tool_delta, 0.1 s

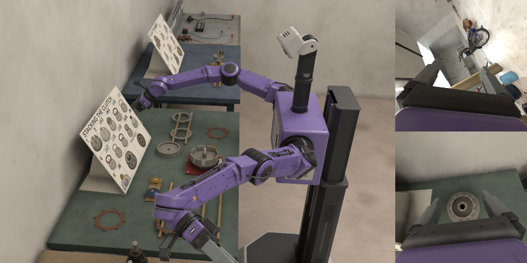R -319 994 1818, -71 71 2, 3 0 100, 94. L 82 746 645, 70 23 -68, 28 79 55, 94. Base. Camera 1065, 0 52 85, 100 -1 0

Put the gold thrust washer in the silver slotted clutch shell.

R500500500500500500500 L497485415474544466500 B500500500
